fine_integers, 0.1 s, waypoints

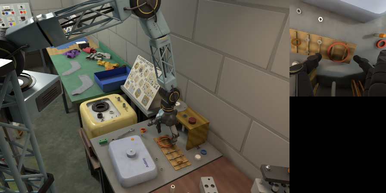R 462 -557 67, 0 0 -100, 67 74 0, 99, tips 0 -63 176, 30 123 158, 0 60 178, -30 123 158. Camera -456 -643 878, 83 19 -52, 23 -97 0
46165,-55746,6684,-11292,-29305,50,9920,0,-6251,17594,3034,12328,15834,0,5998,17827,-3034,12328,15834

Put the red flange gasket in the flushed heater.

46246,-55789,6509,-11129,-29400,54,9944,0,-6323,17664,3034,12501,15712,0,6028,17797,-3034,12503,15711
